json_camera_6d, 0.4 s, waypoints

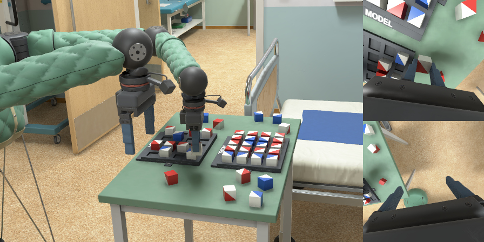R -94 40 1131, 5 94 35, -31 35 -89, 110. L 47 77 1540, 6 94 35, -10 35 -93, 31. Camera 695, -5 -94 -35
{"right": {"position": [-0.094, 0.040, 1.131], "rotation": [0.951, 0.060, -0.304, -0.306, 0.346, -0.887], "gripper": 0.110}, "left": {"position": [0.047, 0.077, 1.540], "rotation": [0.993, -0.022, -0.114, -0.100, 0.350, -0.931], "gripper": 0.031}}

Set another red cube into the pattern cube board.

{"right": {"position": [-0.094, 0.040, 1.131], "rotation": [0.951, 0.061, -0.303, -0.305, 0.347, -0.887], "gripper": 0.110}, "left": {"position": [0.058, 0.041, 1.655], "rotation": [0.964, 0.041, -0.264, -0.261, 0.352, -0.899], "gripper": 0.021}}
